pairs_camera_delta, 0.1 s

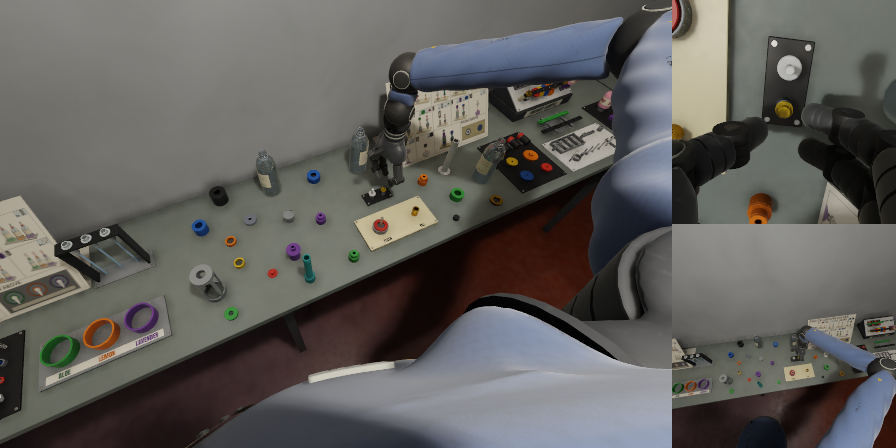R 164 -153 1053, 0 54 84, -48 -74 48, 25, tips 0 -24 177, 15 23 178, -15 23 178. Base. Head -21 57. Camera 889, 0 -54 -84

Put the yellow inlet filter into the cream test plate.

position x=+1 y=+9 z=+12 grip=+1 thumb thumb_x=+0 thumb_y=+0 thumb_z=+0 index index_x=+0 index_y=-1 index_z=+0 middle middle_x=+0 middle_y=-1 middle_z=+0 | base forward=+0 left=+0 turn_left=+0.0 | head pan=+0.2 tilt=+0.0
